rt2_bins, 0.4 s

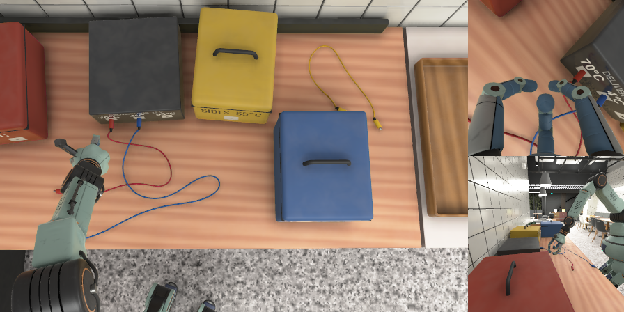R 468 404 65, 39 37 -84, 71 -71 2, 23, tips 0 -24 139, 12 7 147, 18 -11 96. Base. Camera 414 -34 1192, 17 6 -98, 41 -91 2

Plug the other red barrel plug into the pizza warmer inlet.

0 86 139 126 134 139 194 215 128 128 128 128 128 128 128 128 128 128 128 128
